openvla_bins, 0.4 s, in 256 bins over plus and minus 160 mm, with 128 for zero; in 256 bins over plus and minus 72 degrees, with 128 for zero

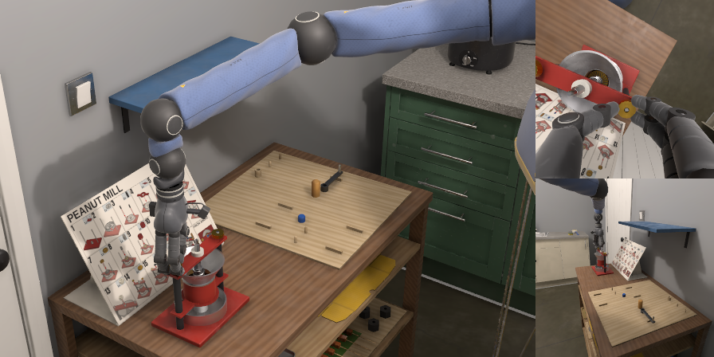R -209 190 1894, 1 86 50, -21 50 -84, 18, tips 0 -20 176, 15 20 178, -15 21 178. Base. Camera 2129, -1 -86 -51

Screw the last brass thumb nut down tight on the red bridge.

129 129 127 129 192 165 6 128 128 128 128 128 128 128 128 128 128 128 128
